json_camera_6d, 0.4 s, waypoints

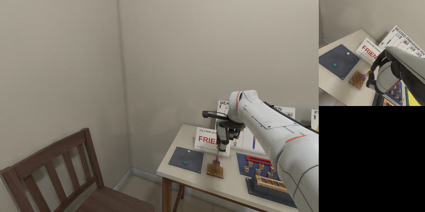R 285 195 648, -1 95 32, 28 -30 91, 0, tips 24 52 154, 26 81 156, 9 63 90, -14 59 80, -31 59 72. Base. Camera 540, 0 -95 -32
{"arm": {"position": [0.285, 0.195, 0.648], "rotation": [-0.959, -0.103, 0.265, 0.284, -0.304, 0.909], "gripper": 0.000, "thumb": [0.024, 0.052, 0.154], "index": [0.026, 0.081, 0.156], "middle": [0.009, 0.063, 0.090], "ring": [-0.014, 0.059, 0.080], "little": [-0.031, 0.059, 0.072]}, "base": [0.000, 0.000, 0.000]}

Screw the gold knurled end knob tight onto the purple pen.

{"arm": {"position": [0.284, 0.196, 0.648], "rotation": [-0.683, -0.238, 0.690, 0.730, -0.223, 0.646], "gripper": 0.000, "thumb": [0.025, 0.058, 0.152], "index": [0.027, 0.075, 0.154], "middle": [0.009, 0.064, 0.089], "ring": [-0.014, 0.061, 0.079], "little": [-0.030, 0.059, 0.072]}, "base": [0.000, 0.000, 0.000]}
